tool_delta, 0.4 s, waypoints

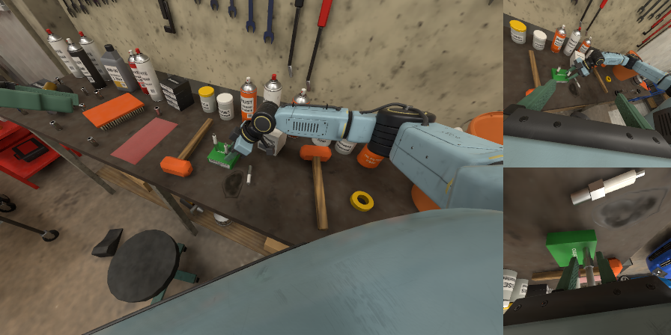R -78 487 430, -57 82 9, -16 0 -99, 33. L -304 173 267, 77 47 42, 61 -37 -70, 110. Camera 550, 0 80 60, 100 0 0

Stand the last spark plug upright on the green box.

R504500491500501497500
